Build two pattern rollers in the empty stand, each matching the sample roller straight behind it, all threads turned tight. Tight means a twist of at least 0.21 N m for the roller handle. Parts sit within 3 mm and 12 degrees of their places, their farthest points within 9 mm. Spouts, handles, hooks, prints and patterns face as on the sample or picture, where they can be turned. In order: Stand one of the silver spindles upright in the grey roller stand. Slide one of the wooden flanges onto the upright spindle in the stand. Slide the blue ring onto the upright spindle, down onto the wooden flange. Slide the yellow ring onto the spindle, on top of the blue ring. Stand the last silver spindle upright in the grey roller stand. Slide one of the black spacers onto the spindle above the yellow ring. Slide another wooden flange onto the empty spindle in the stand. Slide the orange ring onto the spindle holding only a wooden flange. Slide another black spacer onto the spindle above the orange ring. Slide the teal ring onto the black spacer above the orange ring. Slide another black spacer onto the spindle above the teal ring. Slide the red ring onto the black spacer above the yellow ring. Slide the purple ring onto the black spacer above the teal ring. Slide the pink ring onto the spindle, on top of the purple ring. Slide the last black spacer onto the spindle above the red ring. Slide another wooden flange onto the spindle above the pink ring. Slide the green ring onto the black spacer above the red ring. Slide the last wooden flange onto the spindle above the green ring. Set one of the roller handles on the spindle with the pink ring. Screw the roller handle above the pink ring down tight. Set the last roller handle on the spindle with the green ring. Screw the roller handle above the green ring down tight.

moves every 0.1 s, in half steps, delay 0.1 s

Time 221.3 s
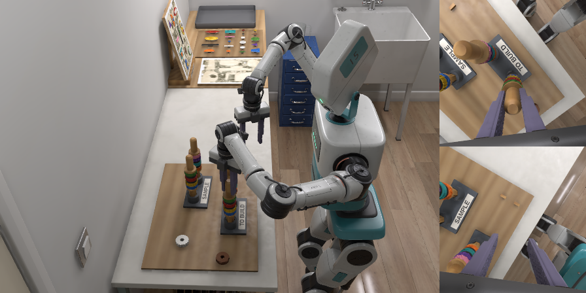C538 R520777604500600500595500530059e562691664 L496782543500600500568500427027e531731478

L500500500500606500500
L498500499500606500500
L500500500500606500500e499504502
L500500500499606502500
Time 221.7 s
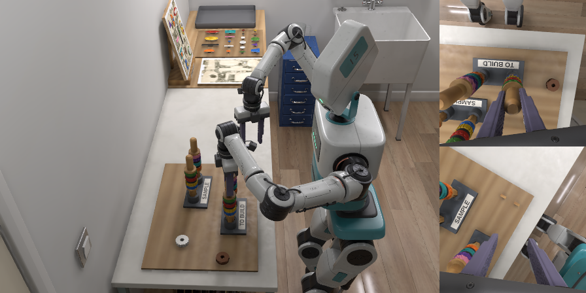C538 R520777604500600500595500530059e562691664 L496782543500600500494500400027e530733478

L500500500499608502500
L500500500500608500500
L500500500500582500500
L500500500500540500500
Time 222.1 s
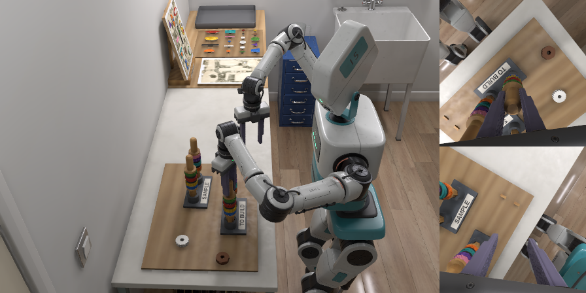C538 R520777604500600500595500530059e562691664 L496782543500600500431500428027e530735478

hold
hold
L500500500500500500510
hold
hold
